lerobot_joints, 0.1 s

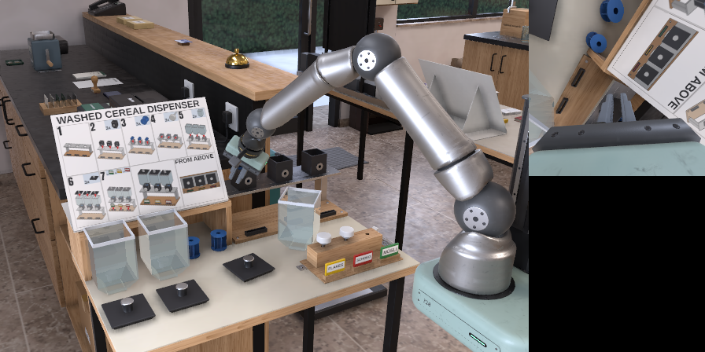R joints 65 38 0 92 -30 21 99, 298 -632 204, 7 -55 -83, 64 -61 46, 13. Torso joints 483. Base. Camera 922 714 809, -43 -82 -38, -88 47 0
{"j1.pos": 64.7, "j2.pos": 37.8, "j3.pos": 0.3, "j4.pos": 91.9, "j5.pos": -29.8, "j6.pos": 20.5, "j7.pos": 99.3, "grip.pos": 11, "t1.pos": 482.6, "forward.pos": 0.0, "left.pos": 0.0, "turn_left.pos": 0.0}

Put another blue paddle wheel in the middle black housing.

{"j1.pos": 66.1, "j2.pos": 37.8, "j3.pos": 2.5, "j4.pos": 92.4, "j5.pos": -24.4, "j6.pos": 20.7, "j7.pos": 102.7, "grip.pos": 11, "t1.pos": 482.6, "forward.pos": 0.0, "left.pos": 0.0, "turn_left.pos": 0.0}
